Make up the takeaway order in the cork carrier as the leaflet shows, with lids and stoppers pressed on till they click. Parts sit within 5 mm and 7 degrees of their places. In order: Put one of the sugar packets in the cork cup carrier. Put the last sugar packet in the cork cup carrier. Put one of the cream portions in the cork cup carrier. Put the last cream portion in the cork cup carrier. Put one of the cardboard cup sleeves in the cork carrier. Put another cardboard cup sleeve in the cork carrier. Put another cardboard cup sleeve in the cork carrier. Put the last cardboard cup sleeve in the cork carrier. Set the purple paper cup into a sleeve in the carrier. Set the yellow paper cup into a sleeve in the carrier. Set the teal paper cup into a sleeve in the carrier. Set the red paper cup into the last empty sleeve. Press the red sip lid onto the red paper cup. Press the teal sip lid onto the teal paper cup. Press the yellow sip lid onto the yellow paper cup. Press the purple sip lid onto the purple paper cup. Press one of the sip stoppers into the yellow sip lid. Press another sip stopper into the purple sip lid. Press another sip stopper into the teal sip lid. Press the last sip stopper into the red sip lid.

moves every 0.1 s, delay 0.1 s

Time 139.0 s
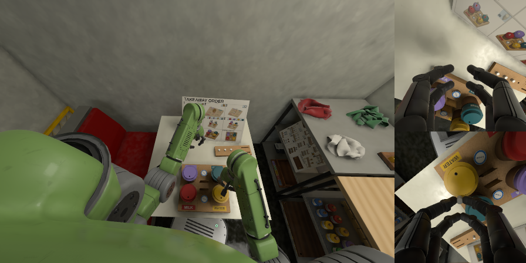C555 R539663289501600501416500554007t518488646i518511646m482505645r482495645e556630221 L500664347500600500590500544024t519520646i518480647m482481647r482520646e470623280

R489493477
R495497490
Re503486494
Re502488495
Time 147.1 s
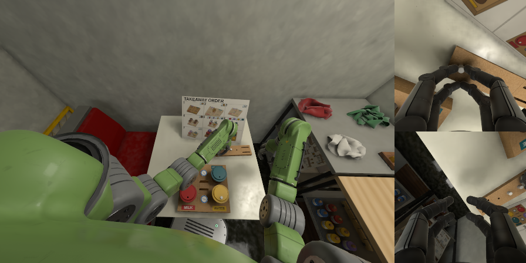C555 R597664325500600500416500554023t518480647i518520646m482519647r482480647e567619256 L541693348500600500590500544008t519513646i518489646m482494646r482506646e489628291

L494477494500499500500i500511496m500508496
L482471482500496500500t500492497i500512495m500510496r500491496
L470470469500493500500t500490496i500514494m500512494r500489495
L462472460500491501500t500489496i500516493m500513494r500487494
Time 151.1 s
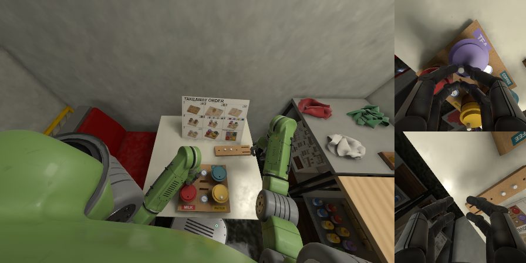C555 R588669334500600499416501554023t518480647i518520646m482519647r482480647e566621261 L496671300500600500566500575010t519514647i518488646m482494646r482507646e447629244

R455525538 L499495499t500502500i500498500m500498500r500502500
R456524538 L499487502t500505500i500495500m500493500r500507500
R458522536 L499480509t500505500i500495500m500491500r500509500
R467517528 L498482527t500503500m500491501r500508501
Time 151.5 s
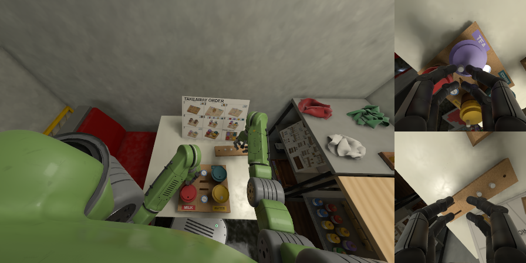C555 R570680350501600498416501554023t518480647i518520646m482519647r482480647e561622272 L496668300500600500566500575017t519518647i518485646m482490646r482511646e447628244

R477512519e492494515 L497487546t500499500
R489507509e496496507 L497493556
R496502503e499499501 L497497559
Re500502498 L496499559r500501500
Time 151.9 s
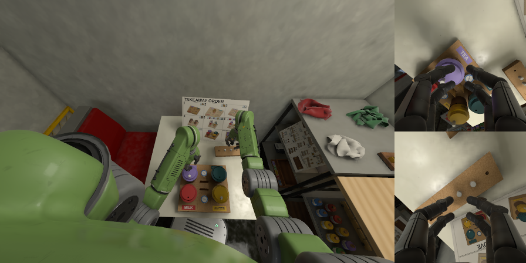C555 R562686357500600499416501554023t518480647i518520646m482519647r482480647e557621280 L494665320500600499566501575020t519518647i518482647m482483647r482517647e458625253

L495499559
L496499558
L497499554
L497499542
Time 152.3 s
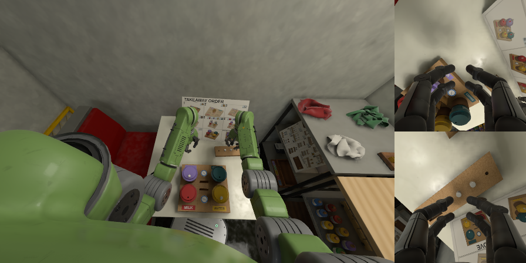C555 R561686357500600500416500554023t518480647i518520646m482519647r482480647e557621279 L492665344500600499566501575020t519518647i518482647m482482647r482518647e466624273

L498499529
L499499514
hold
hold
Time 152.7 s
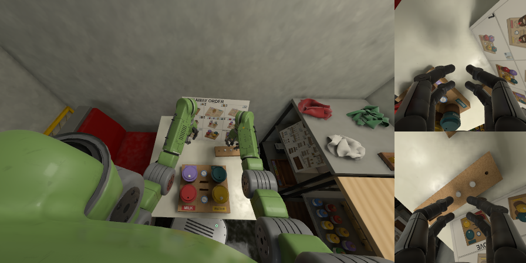C555 R561686356500600500416500554023t518480647i518520646m482519647r482480647e557621279 L491665355500600499566501575020t519518647i518482647m482482647r482518647e469622284

hold
hold
hold
R501500499 L501499499
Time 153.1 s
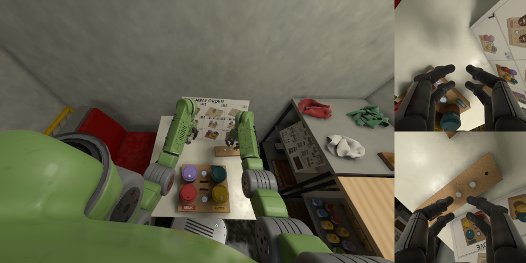C555 R561686357500600500416500554023t518480647i518520646m482519647r482480647e557621279 L491665355500600500566500575020t519518647i518482647m482482647r482518647e469623284

R502500499 L502499499
hold
hold
hold
R500504497
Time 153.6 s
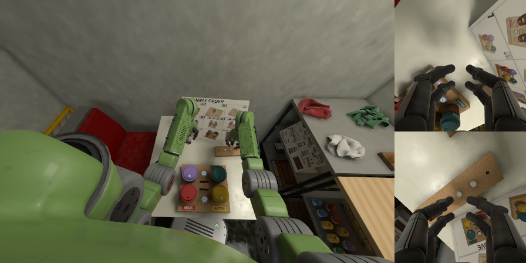C555 R562686357500600500416500554023t518480647i518520646m482519647r482480647e557621279 L492665355500600500566500575020t519518647i518482647m482482647r482518647e469623284

R500510496
R500515496
R500516498t500504500i500498501m500497500r500503500
R500513499t500506500i500496501m500495500r500505500
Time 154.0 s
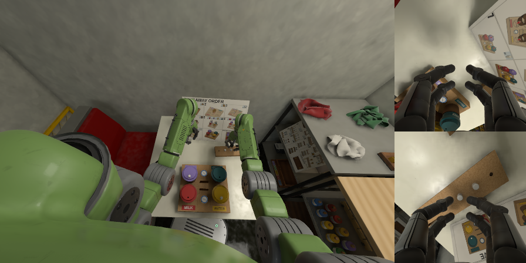C555 R562691356500600500416500554023t518480647i518520646m482519647r482480647e557623279 L492665355500600500566500575020t519518647i518482647m482482647r482518647e469623284

R500509499t500506500i500495500m500495500r500505500
R500504499t500506500i500494500m500495500r500505500
Rt500506500i500494500m500495500r500505500
Rt500506500i500494500m500495500r500505500
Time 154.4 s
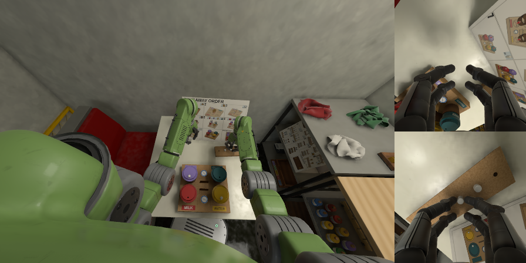C555 R562694356500600500416500554011t518488647i518515647m482514647r482486647e557623279 L492665355500600500566500575020t519518647i518482647m482482647r482518647e469623284

Rt500501500i500499500m500494500r500505500
R500500499t500500499m500494500r500505500
Ri500499499m500494500r500505500
Ri500499499r500506500
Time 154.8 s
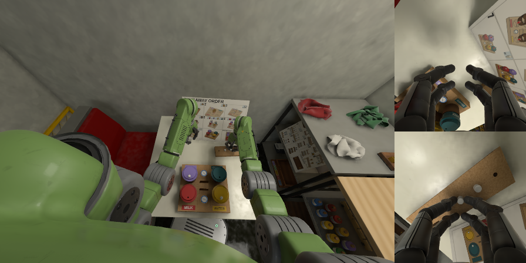C555 R562694356500600500416500554010t518488647i518514648m482508647r482491647e557623279 L492665355500600500566500575020t519518647i518482647m482482647r482518647e469623284

Rt500508498i500490497m500494497r500506497
Rt500511496i500486494m500490494r500510494
Rt500509497i500488496m500492495r500507495
Rm500492496r500507496
hold
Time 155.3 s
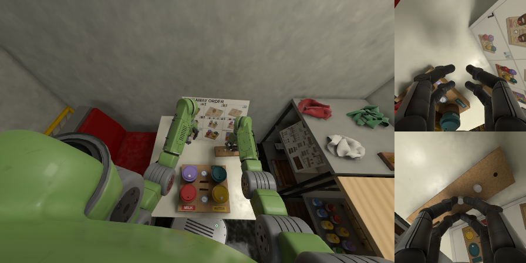C555 R562694356500600500416500554008t518489647i518513647m482505646r482493646e557623279 L492665355500600500566500575020t519518647i518482647m482482647r482518647e469623284

R500494499t500509496i500487495m500492496r500508496
R499484498m500491496r500509496
R495475489
R488470475t500510496i500485494m500490495r500510496
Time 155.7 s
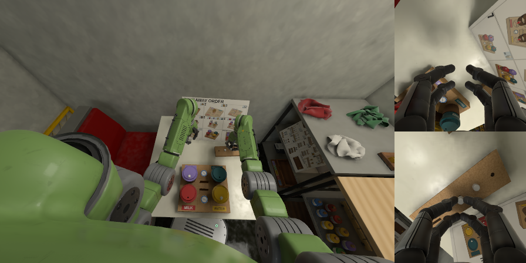C555 R561690355500600500416500554007t518490647i518513647m482505646r482493645e557623278 L492665355500600500566500575020t519518647i518482647m482482647r482518647e469623284

R481470463t500511495i500483493m500488494r500512494
R477472456t500513494i500481492m500486493r500514493
R475475453t500514494i500480491m500484492r500516492
R474477453t500515493i500478490m500483491r500517492
